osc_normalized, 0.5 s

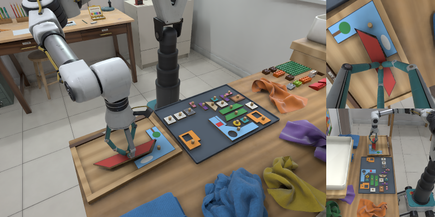R 504 -481 767, 0 0 -100, 55 -83 0, 7, tips 0 -9 198, 9 5 199, -8 5 198. Base. Camera 912 -582 1288, -66 39 -64, 52 86 -1

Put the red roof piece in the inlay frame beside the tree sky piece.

[-0.007, 0.001, -0.042, -0.009, -0.018, 0.025, 1.00, 0.000, 0.000, 0.000, 0.000, 0.000, 0.000, 0.000, 0.000, 0.000, 0.000, 0.000, 0.000]
